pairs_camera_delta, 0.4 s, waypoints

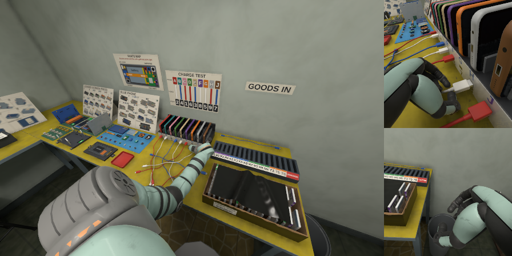R 471 353 246, -37 41 83, 71 -45 54, 14, tips 14 21 91, 14 58 92, 6 37 62. L 24 145 863, 23 31 92, 94 18 -29, 4, tips 14 -27 91, 15 -51 92, 6 -36 62. Base. Head 43 35. Camera 1461, -4 -79 -61

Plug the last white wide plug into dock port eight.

R: position x=+0 y=+0 z=+0 thumb thumb_x=+0 thumb_y=+0 thumb_z=+0 index index_x=+0 index_y=+1 index_z=+0 middle middle_x=+0 middle_y=+0 middle_z=+0 | L: position x=+2 y=+0 z=-1 rotation rx=+0.0 ry=-0.4 rz=-0.3 grip=-2 thumb thumb_x=+0 thumb_y=+0 thumb_z=+0 index index_x=+0 index_y=+2 index_z=+0 middle middle_x=+0 middle_y=+0 middle_z=+0 | base forward=+0 left=+0 turn_left=+0.0
